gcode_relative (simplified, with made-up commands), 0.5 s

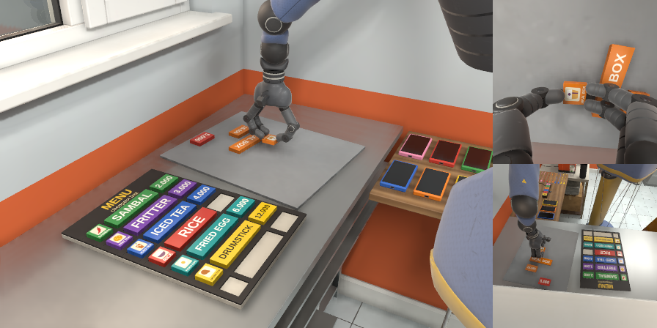R 49 -1007 40, 1 0 -100, 65 -76 1, 32, tips 0 -28 159, 15 26 160, -15 26 160. Base. Camera 494 177 661, -26 -83 -49, -95 30 0

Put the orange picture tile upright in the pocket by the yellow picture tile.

G91 G1 X44.8 Y90.5 Z11.5 A-0.9 B0.9 C31.6 S17.2
